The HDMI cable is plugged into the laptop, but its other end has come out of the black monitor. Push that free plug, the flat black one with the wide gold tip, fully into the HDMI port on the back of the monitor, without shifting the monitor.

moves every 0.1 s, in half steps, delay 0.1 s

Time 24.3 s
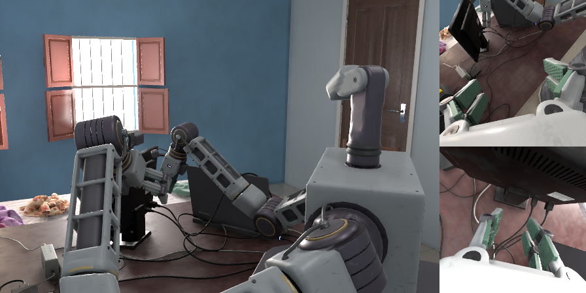C511 R448612623463591521528489595050e543622579 L454572484514567573599496485112e467595365

hold
hold
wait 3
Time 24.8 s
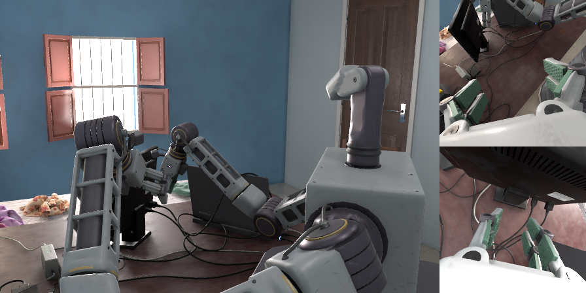C511 R448612623463591521528489595050e543622579 L454572484514567573599496485112e467595365

hold
hold
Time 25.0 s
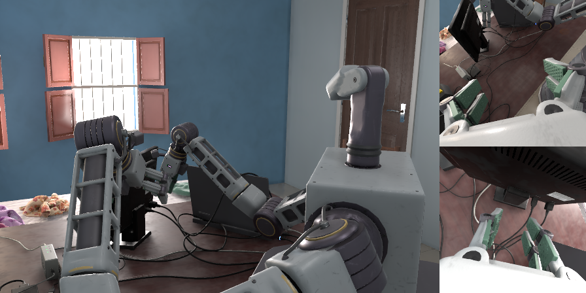C511 R448612623463591521528489595050e543622579 L454572484514567573599496485112e467595365

hold
